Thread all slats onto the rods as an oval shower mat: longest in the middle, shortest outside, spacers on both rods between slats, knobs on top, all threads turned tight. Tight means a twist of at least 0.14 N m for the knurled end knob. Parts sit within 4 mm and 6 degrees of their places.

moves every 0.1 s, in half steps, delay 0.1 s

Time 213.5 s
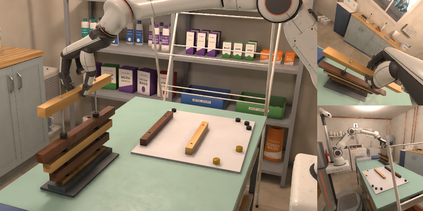C520 R439597538498600501411498545020t521549676i533589677m509591677r485561579l469560572e571521498

R504560502
R503554500
R502546499
R503534500
R503522500500500500500
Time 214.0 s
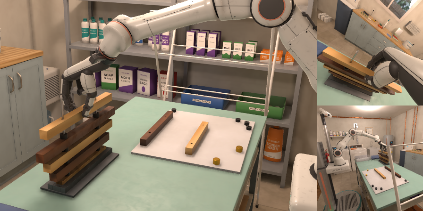C520 R439613538498600500411498545020t521549676i533589677m509591677r485561579l469560572e568524499

R503510500
R503502500
hold
hold
Ri498486496m499487495
R503498500t501513496i499493498m499494498
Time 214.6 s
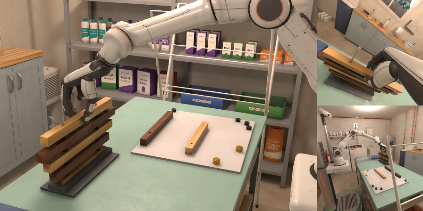C520 R439617538498600500411498545020t521549676i533589677m509591677r485561579l469560572e568524499

Rt500499500i500500499m501500500
Ri500501500m500501500
Rt500499500i500502500m500502500
Rt500499500i500502500m500502500
R503496500t500497500i500503500m500503500
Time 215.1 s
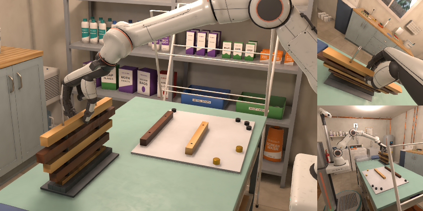C520 R439617538498600500411498545025t521547676i533592677m509594677r485561579l469560572e568524499

R503476500t500490500i500506500m500506500r500499502l500499502
R506456498m500505500r500497509l501497508
R526448491i500502500m500501500r500498507l501498505
R549454482m500498500l501498507
R566458475i500499501r501498505l501499506
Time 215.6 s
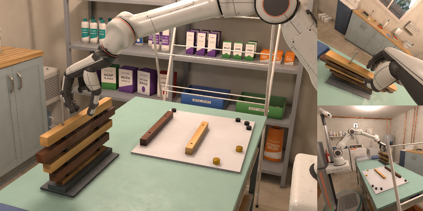C520 R443609537498600500411498545040t521537676i533597677m509599677r485558586l469557578e571521498

R572464473m500499501l501499505
R562470475r500499504
R543478484r500500503l501500501
R522490493
Rr500501502
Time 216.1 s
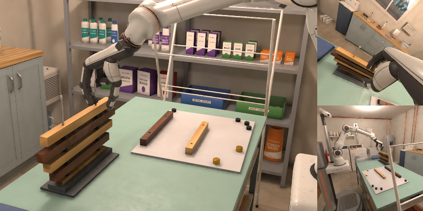C520 R458601531497600501411497545039t521537676i533597678m509597678r486556593l470556584e587510493

hold
R502498499
hold
hold
Rt500498501i500503501m500499499
Rt500487503i498516503m499488492
